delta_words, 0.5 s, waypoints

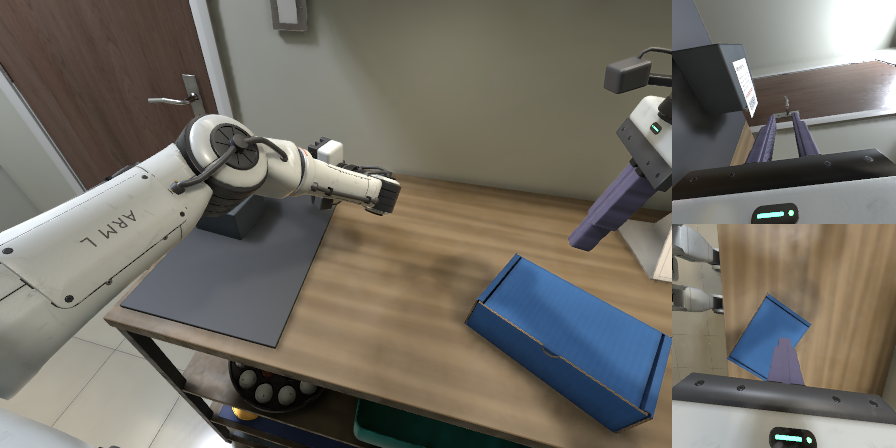R 332 283 285, -8 100 3, 36 0 93, 0. L -137 317 573, -84 0 55, 0 -100 0, 30. Base. Head 20 42. Camera 471, 0 67 74, 100 0 0

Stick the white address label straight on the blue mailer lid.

R right 0 tipaway 0 L left 1 down 40 B500500500
